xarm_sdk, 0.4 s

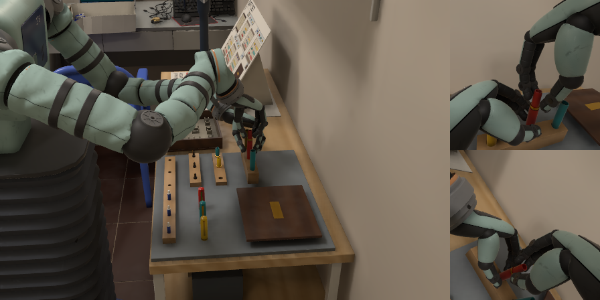R 549 -9 109, -1 -1 -100, 97 24 -1, 11, tips 12 28 104, 20 52 105, 6 51 104. L 552 -5 67, 0 -82 -57, -100 1 0, 16, tips 13 -25 105, 20 -53 105, 5 -53 106. Base. Camera 391 -1082 661, 8 87 -48, 100 -9 0
right.set_servo_cartesian([549.0, -8.8, 108.5, -179.5, 0.7, 103.7])
right.set_gripper_position(116)
right.move_thumb(12.4, 28.1, 104.0)
right.move_index(20.0, 52.0, 104.8)
right.move_middle(5.6, 51.3, 104.3)
left.set_servo_cartesian([551.7, -5.1, 66.8, -179.8, -54.9, -90.5])
left.set_gripper_position(168)
left.move_thumb(12.5, -24.6, 104.8)
left.move_index(20.4, -52.8, 105.5)
left.move_middle(5.1, -53.5, 106.0)
base.move(0.0, 0.0, 0.0)

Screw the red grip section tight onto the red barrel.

right.set_servo_cartesian([550.2, -9.8, 108.8, -179.7, 0.3, 152.1])
right.set_gripper_position(154)
right.move_thumb(12.4, 25.9, 104.0)
right.move_index(20.0, 53.3, 105.8)
right.move_middle(5.5, 53.7, 104.8)
left.set_servo_cartesian([551.9, -4.7, 66.7, -179.8, -54.9, -90.5])
left.set_gripper_position(190)
left.move_thumb(12.7, -24.9, 104.8)
left.move_index(20.4, -54.0, 105.5)
left.move_middle(5.1, -54.7, 105.0)
